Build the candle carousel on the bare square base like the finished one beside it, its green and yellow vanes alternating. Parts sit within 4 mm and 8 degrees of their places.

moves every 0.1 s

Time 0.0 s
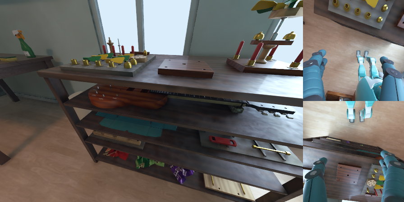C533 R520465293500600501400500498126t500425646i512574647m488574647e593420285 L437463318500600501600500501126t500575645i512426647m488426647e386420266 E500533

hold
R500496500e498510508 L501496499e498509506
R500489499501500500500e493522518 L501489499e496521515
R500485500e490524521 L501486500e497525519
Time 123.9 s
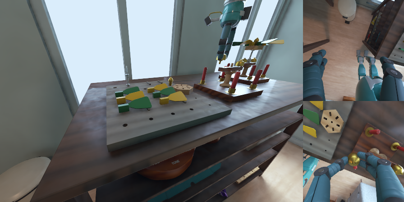C524 R569501358501600500561500579021t500480645i512517646m488518647e616439300 L397467270499600501582500557126t500575645i512426647m488426647e379443207 E465525

R530485522
R520501515t500513495i500490496
R510508508
R504505503
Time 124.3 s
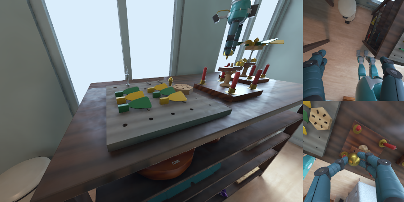C524 R579499365501600500561500579020t500480645i512517646m488518647e616439300 L397467270499600501582500557126t500575645i512426647m488426647e379443207 E465525

hold
hold
R499501500500500499500
hold
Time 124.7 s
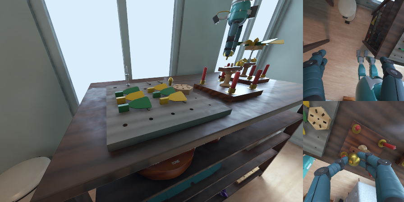C524 R579499365502600500562499579020t500480645i512517646m488519647e616439301 L397467270499600501582500557126t500575645i512426647m488426647e379443207 E465525

R500500500
hold
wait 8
R499500499
hold
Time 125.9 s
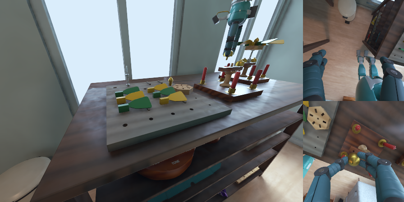C524 R579499365502600500561499579020t500480645i512517646m488519647e616439301 L397467270499600501582500557126t500575645i512426647m488426647e379443207 E465525

hold
hold
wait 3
R500506501
R499511501500500499500
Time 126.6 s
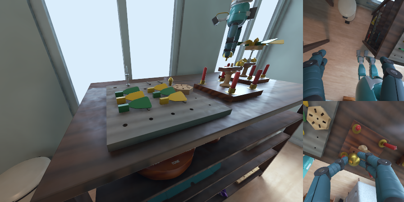C524 R579501365502600500561499579020t500480645i512517646m488519647e616439301 L397467270499600501582500557126t500575645i512426647m488426647e379443207 E465525

R499513500
R499513500500500499500
R500510500
R499506500
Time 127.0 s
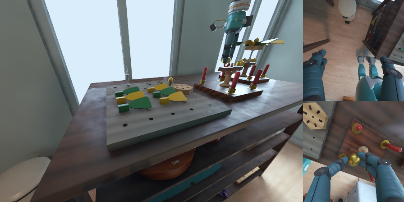C524 R578506365504600500561498579020t500480645i512517646m488519647e615439302 L397467270499600501582500557126t500575645i512426647m488426647e379443207 E465525

R500504500
R500504500
R500505500
R500505500
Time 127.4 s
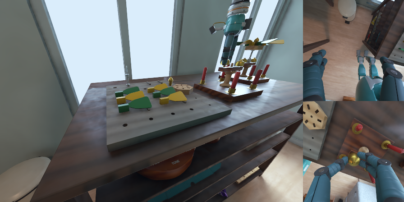C524 R578508365503600500561498579020t500480645i512517646m488519647e615439302 L397467270499600501582500557126t500575645i512426647m488426647e379443207 E465525

R500503500
hold
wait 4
R500502500t500507498i500495499m500494498
R500504500t500499500i500499500m500499500
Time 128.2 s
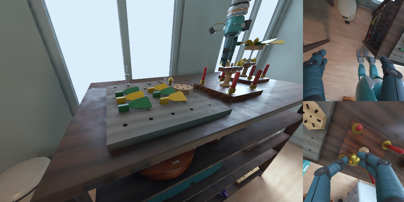C524 R578508365503600500561498579021t500480645i512517646m488519647e615440302 L397467270499600501582500557126t500575645i512426647m488426647e379443207 E465525

R500504500t500498500i500502500m500502500
R500502500t500497500i500503500m500503500
Rt500497500i500504500m500504500
Rt500493500i500509500m500509500
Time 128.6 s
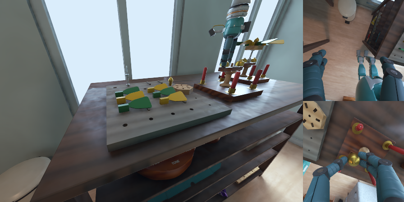C524 R578510365503600500561498579027t500477646i512520647m488521647e615440302 L397467270499600501582500557126t500575645i512426647m488426647e379443207 E465525

Ri500508500
Rm500505500
hold
Rm500500499
hold
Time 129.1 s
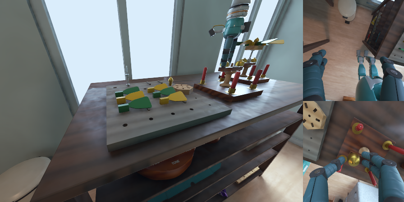C524 R578510365503600500561498579040t500471646i512528647m488528647e615440302 L397467270499600501582500557126t500575645i512426647m488426647e379443207 E465525

hold
hold
R500490500t500502499i500498500m500499500
R497480500500499500500t500507498i500495499m500496499
R481476502500496500500t500502500i500499500m500499500
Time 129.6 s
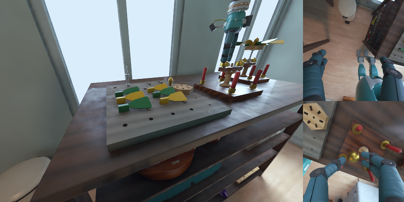C524 R577504365503600500560498580034t500474645i512525646m488526646e615439302 L398467270499600501582500557126t500575645i512426647m488426647e379443207 E465525

R463479504499492500500t500506499i500496499m500496499
R452487505499489500500t500499501i500500501m500499501
R447495506500487500500t500503500i500497500m500498500
R445500506500485500500t500498501i500501501m500500501
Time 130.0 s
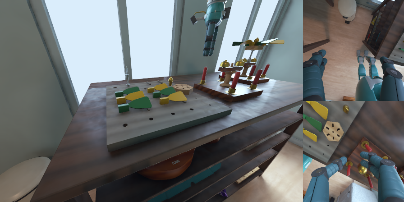C524 R556499368503600500546498589031t500476645i512524647m488525646e608443312 L397467270499600501582500557126t500575645i512426647m488426647e379443207 E465525

R445502506499484500500i500501500e469509531
R446502506499483501500i500501500
R446501506500483501500
R446503505500483501500
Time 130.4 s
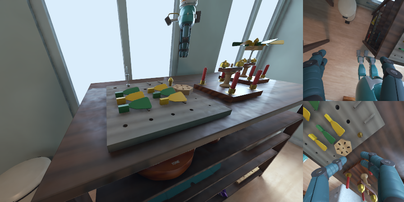C524 R532500370503600500522500598033t500474646i512524647m488525647e593447325 L397468270499600501582500557126t500575645i512426647m488426647e379443207 E465525

R446502505500483501500
R446502506500483501500
R445502506500483501500e455506517
R445502506500483501500e452505514
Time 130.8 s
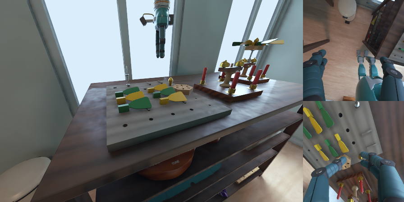C524 R508501373502600500496500600033t500474646i512524647m488525647e574451335 L397468270499600501582500557126t500575645i512426647m488426647e379443207 E465525

R446502506500483501500e450505511
R446503505500484501500e449504507
R446504505500485501500
R446506506501486501500
